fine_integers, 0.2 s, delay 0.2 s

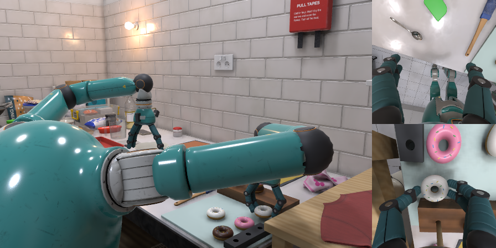R 521 -325 804, 1 1 -100, 17 99 1, 50, tips 0 -34 145, 12 33 146, -12 33 146. L 509 134 940, 0 0 -100, 0 -100 0, 126, tips 0 75 145, 12 -74 147, -12 -74 147. Base. Camera -360 -654 1246, 81 56 -19, 57 -82 -2
52144,-32500,80368,2633,31238,189,4963,0,-3396,14536,1151,3289,14619,-1151,3264,14619,50872,13357,94027,31412,-1,2,12610,0,7514,14544,1151,-7403,14656,-1152,-7404,14655,0,0,0

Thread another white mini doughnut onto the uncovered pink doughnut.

52217,-32439,84648,2365,31239,187,3502,0,-3130,14506,1152,3140,14666,-1151,3112,14666,50869,13360,94028,31412,0,2,12610,0,7514,14544,1151,-7404,14656,-1151,-7404,14655,2,1,0
